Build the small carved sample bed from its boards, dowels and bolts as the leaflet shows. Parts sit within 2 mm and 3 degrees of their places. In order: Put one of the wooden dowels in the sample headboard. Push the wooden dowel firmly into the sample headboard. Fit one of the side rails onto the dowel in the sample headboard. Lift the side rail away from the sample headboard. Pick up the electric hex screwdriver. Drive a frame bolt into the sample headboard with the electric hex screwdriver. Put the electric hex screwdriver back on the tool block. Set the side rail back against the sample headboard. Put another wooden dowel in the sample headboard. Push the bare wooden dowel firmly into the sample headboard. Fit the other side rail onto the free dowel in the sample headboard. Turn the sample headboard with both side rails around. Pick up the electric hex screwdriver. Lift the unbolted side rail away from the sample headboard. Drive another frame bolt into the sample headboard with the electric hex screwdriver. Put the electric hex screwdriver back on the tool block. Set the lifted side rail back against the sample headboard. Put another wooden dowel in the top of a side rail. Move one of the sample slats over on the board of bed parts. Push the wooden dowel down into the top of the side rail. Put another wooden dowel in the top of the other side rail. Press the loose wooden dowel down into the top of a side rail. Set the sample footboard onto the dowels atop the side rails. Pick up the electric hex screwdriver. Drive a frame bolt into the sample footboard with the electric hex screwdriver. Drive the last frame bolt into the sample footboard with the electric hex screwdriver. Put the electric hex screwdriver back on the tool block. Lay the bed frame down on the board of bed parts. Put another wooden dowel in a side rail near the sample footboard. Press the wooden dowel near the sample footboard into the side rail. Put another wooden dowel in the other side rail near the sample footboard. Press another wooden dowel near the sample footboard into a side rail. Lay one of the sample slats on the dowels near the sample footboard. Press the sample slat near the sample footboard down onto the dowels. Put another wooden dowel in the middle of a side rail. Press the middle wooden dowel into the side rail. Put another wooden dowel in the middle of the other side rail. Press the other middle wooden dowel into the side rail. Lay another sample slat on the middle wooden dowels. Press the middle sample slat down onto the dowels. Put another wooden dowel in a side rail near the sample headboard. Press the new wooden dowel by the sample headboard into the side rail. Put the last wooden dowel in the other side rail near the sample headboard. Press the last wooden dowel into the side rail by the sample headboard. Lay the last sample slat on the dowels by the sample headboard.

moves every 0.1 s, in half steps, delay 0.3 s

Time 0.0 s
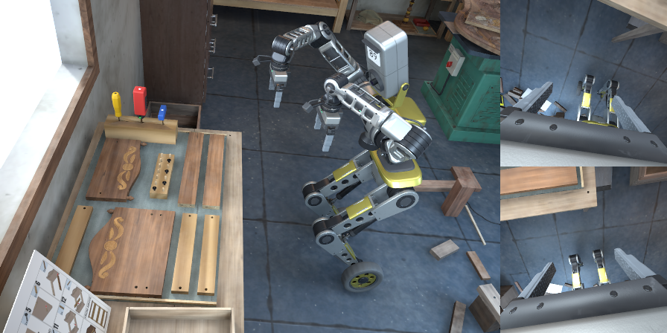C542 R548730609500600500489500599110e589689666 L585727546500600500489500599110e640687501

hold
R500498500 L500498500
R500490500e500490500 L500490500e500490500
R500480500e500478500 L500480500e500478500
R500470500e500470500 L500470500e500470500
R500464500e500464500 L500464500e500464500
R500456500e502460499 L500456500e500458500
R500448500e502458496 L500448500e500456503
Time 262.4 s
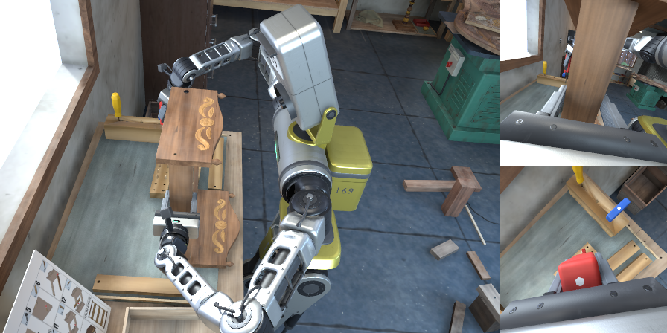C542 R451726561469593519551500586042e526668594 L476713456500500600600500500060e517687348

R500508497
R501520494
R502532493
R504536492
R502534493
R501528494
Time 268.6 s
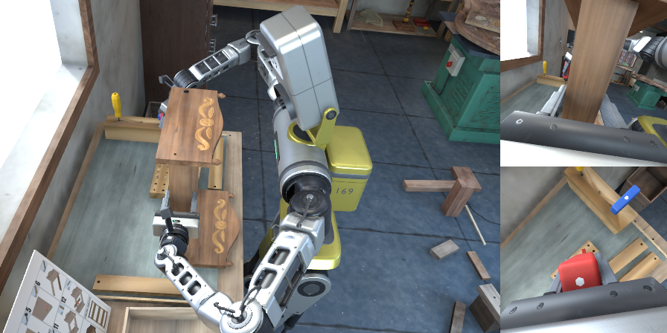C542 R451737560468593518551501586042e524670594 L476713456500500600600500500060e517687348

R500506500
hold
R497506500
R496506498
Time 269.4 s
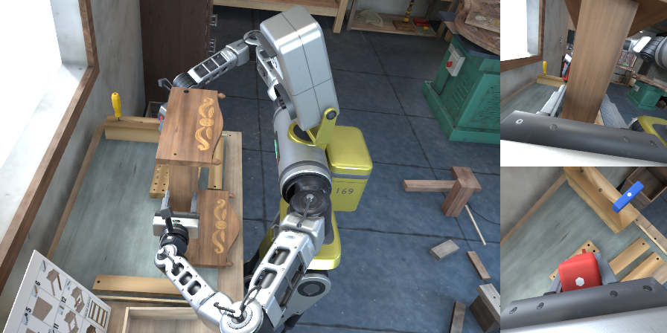C542 R451739559468593519551500586042e523670593 L476713456500500600600500500060e517687348

R502502506
R498502507
R495502504
R494502499
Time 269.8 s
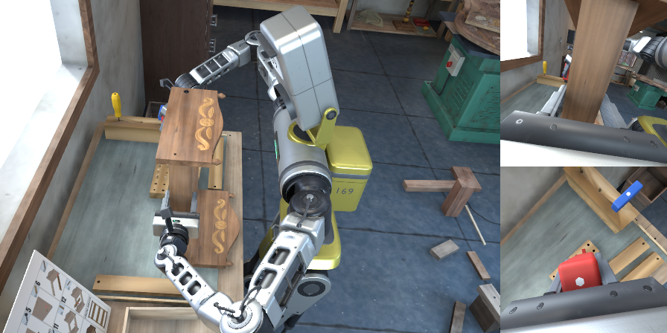C542 R452739560467593518550501586042e524671594 L476713456500500600600500500060e517687348

R497502497
R502502499
hold
R500502500500500500500
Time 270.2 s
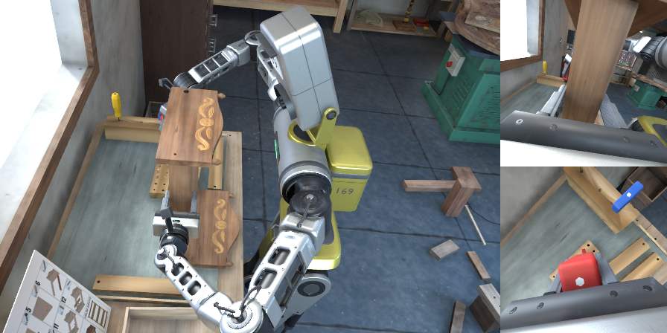C542 R451739560468593518551501586042e524671594 L476713456500500600600500500060e517687348

R500502500
hold
hold
hold
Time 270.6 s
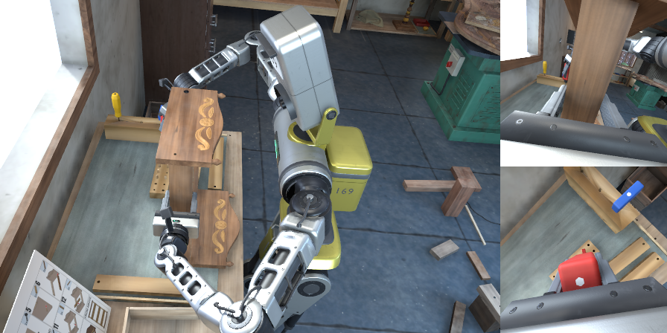C542 R451739560468593518550501586042e524671594 L476713456500500600600500500060e517687348

hold
hold
hold
hold
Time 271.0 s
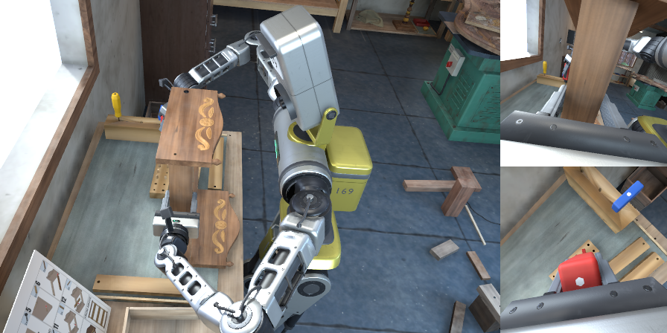C542 R452739560468593518550501586042e524671594 L476713456500500600600500500060e517687348

hold
hold
hold
hold
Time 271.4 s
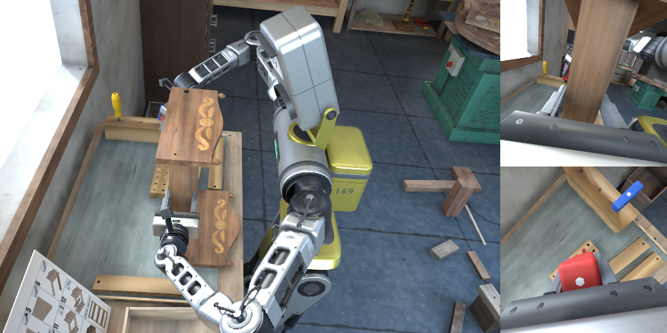C542 R451739560468593518550501586042e524671594 L476713456500500600600500500060e517687348

R500492500
R500480500
R499460498
R499444498
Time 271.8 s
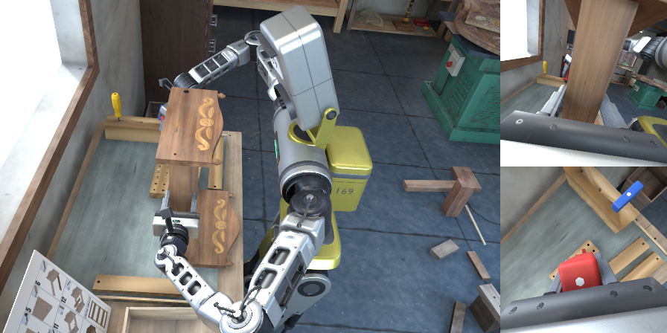C542 R452738560468593518550501586042e524671594 L476713456500500600600500500060e517687348

R499426496498498501500e512478503
R501412492498494504500
R503398485497492505500
R504390479493490508500
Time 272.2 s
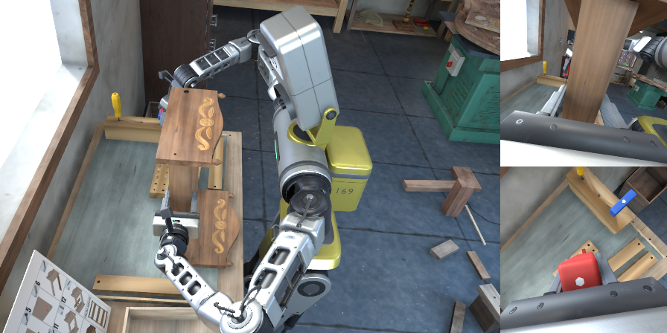C542 R451724559467593516549502587042e526668594 L476713456500500600600500500060e517687348

R503380475493488511500
R504376473493488511500
R503374472492488509500e499464493
R503374472492488509500e497458490
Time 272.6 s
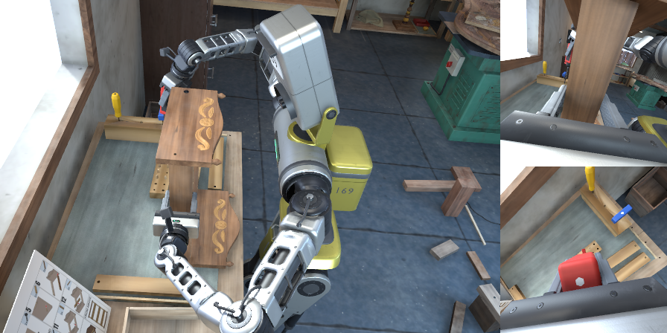C542 R452699554460591509542509590042e528664594 L476713456500500600600500500060e517687348

R504374473493488511500e494458487
R504376473493488511500e492458483
R504376473492486512500e491454479
R505376471492486512500e490450475
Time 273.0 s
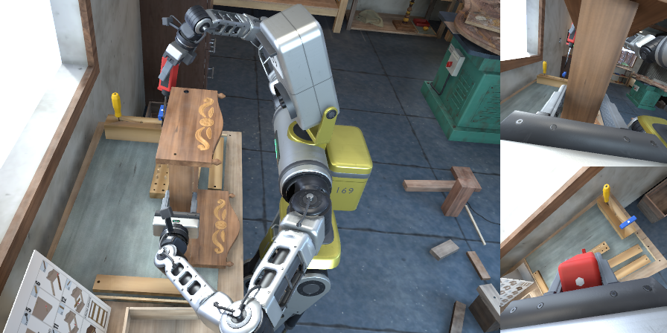C542 R453675549454589501533516593042e528656592 L476713456500500600600500500060e517687348

R504380466493486511500e486448470
R503390456496484511500e484448467
R500412436499478511500e481452464
R498434414502472512500e477456459
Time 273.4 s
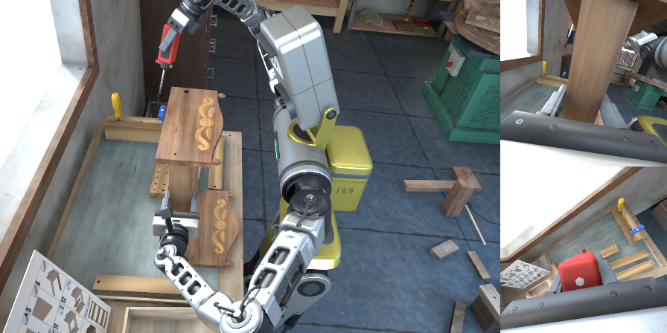C542 R454644541447584489520525595042e525645586 L476713456500500600600500500060e517687348

R495456394504468512500e472460456
R495470379507464512500e468464451
R500478375509464508500e465462444
R506480377511466504500e467460434
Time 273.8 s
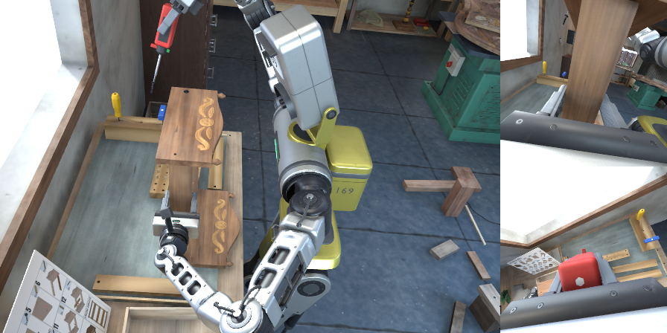C542 R454632524444580480499524597042e520634577 L476713456500500600600500500060e517687348

R518478378512470498500e470456421
R527476381515474493500e473454406
R536476382517478489500e479454394
R539478382517480489500e486460383
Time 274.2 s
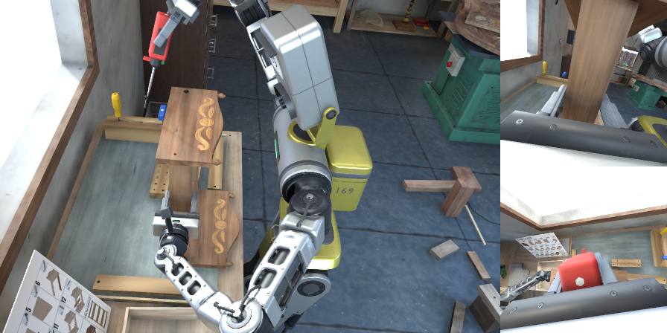C542 R456627496448581473474515595042e512625562 L476713456500500600600500500060e517687348

R538478385518480488500e494468374
R538482390517480486500e500476369
R533496407514484489500e504490389
R525508429509488492500e503500418
